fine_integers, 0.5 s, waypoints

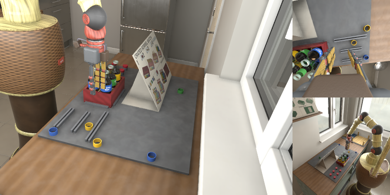R 477 -252 173, -1 1 -100, -21 -98 -1, 48. Base. Camera 747 -1034 649, -7 84 -53, 99 14 9
47693,-25190,17262,-31112,3257,103,4838,0,0,0

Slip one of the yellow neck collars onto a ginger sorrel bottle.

52716,-41085,6902,-31078,4681,-63,4840,2,-2,1
